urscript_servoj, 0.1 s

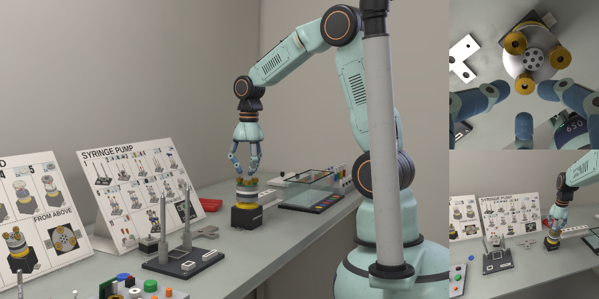R joints 11 5 111 2 57 149, 398 -75 1089, 0 0 -100, -95 -32 0, 30, tips 0 -23 147, 20 11 147, -20 11 147. Torso joints 290. Base. Camera -259 1156 1340, 51 -85 -13, -86 -52 1
servoj([0.1922, 0.0887, 1.9350, 0.0321, 0.9989, 2.6092])
rq_move(202)
set_thumb([0.000, -0.023, 0.147])
set_index([0.020, 0.011, 0.147])
set_middle([-0.020, 0.011, 0.147])
set_torso([0.290])
set_base([0.000, 0.000, 0.0000])

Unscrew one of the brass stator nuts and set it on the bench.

servoj([0.1888, 0.1063, 1.9623, 0.0323, 0.9527, 2.8643])
rq_move(201)
set_thumb([0.000, -0.023, 0.146])
set_index([0.020, 0.012, 0.146])
set_middle([-0.020, 0.012, 0.146])
